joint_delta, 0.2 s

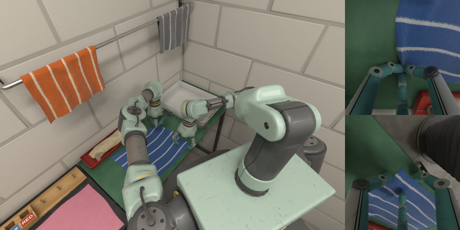R joints 73 27 -85 114 106 -106 -14, 431 -61 843, 4 10 -99, -68 73 4, 51, tips 0 -34 147, 29 17 146, -29 17 147. L joints 87 -3 -112 40 136 -96 46, 607 22 836, -10 4 -99, -91 40 10, 1, tips 0 9 143, 7 -3 142, -7 -4 142. Torso joints 347. Base. Camera -64 210 1625, 64 -27 -72, -42 -91 -3

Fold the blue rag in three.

R494501500496496503493501t500500500i500500500m500500500 L500500500500500500500526t500476483i472516474m528516474 B500500500
